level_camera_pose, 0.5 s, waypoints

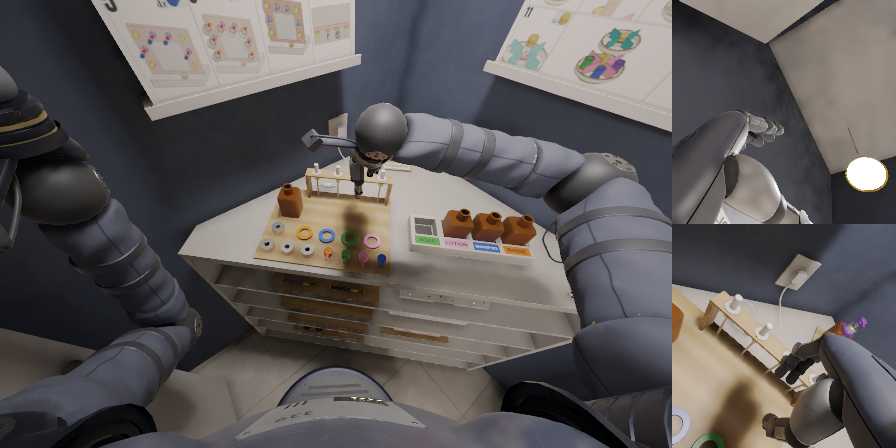R 50 369 410, 0 100 1, 2 -1 100, 41, tips 15 19 124, 23 74 125, 6 75 126, -9 40 66, -21 39 59. L -232 -45 208, 62 -70 35, 67 71 24, 96, tips 15 12 123, 21 -106 124, 4 -106 125, -13 -107 122, -28 -104 102. Camera 1390, 0 78 62, 100 0 0
R513592353500600501502499600041t500500500i500500500m500500500r500500500l500500500 L442489302562430535567571524096t500500500i500500500m500500500r500500500l500500500

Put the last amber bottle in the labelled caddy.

R470594361500600500502500600041 L442489302562430535567571523096
